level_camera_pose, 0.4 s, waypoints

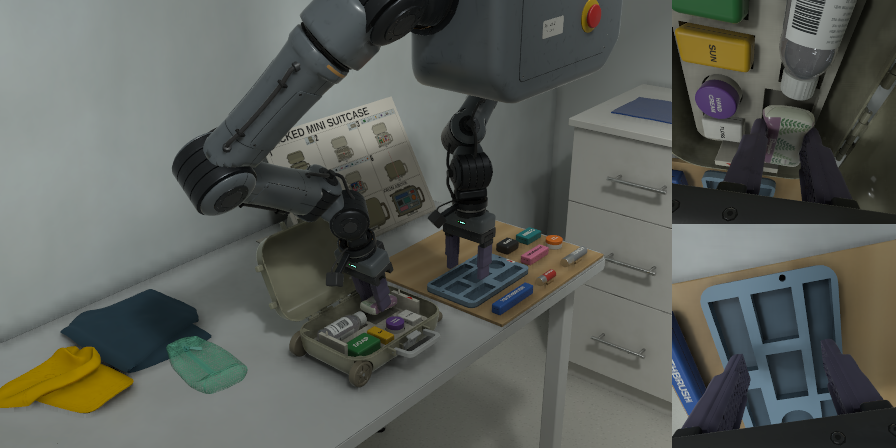R 240 823 1580, 0 100 0, -72 0 69, 65. L 46 812 1441, 22 95 23, -72 0 69, 31. Base. Camera 877, -1 41 91, 100 4 0
R560706645500600500428500569065 L511703610522595523428500569031 B500500500

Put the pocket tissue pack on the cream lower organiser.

L511706610522595523428500570031
